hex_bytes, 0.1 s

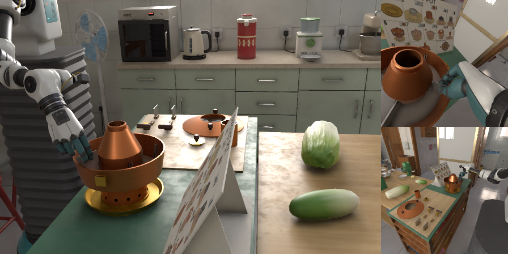R -288 413 891, 23 97 11, 47 -1 -88, 0, tips 14 39 124, 23 51 125, 6 53 125, -10 43 56, -22 41 51. Base. Camera 567, -1 36 93, 100 4 0

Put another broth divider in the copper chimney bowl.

7FC7FD81D7FB7E17FDFFF800800800800800800800800800800800800800800800800800800
